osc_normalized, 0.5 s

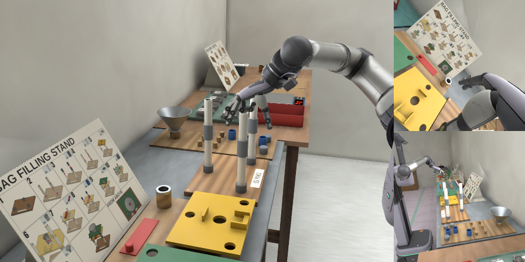R 419 -160 303, 0 0 -100, 100 1 0, 81, tips 13 -10 103, 20 90 104, 5 90 105, -8 34 55. Base. Camera 275 673 617, 29 -88 -37, -95 -31 -1

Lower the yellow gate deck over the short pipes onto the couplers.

[0.072, 0.051, -0.653, 0.000, 0.001, 0.012, -1.00, 0.000, 0.000, 0.000, 0.000, 0.000, 0.000, 0.000, 0.000, 0.000, 0.000, 0.000, 0.000, 0.000, 0.000, 0.000]
